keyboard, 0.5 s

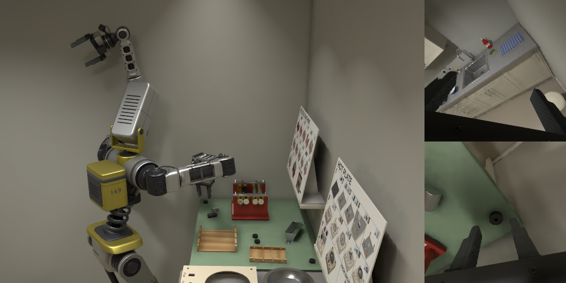R -49 893 2034, 10 97 22, -91 -1 42, 43. L -582 182 1952, -90 42 -10, 28 75 60, 110. Base. Camera 1806, 0 29 96, 100 1 0

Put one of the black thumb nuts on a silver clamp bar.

R> d3 f34 w8 q1 x3
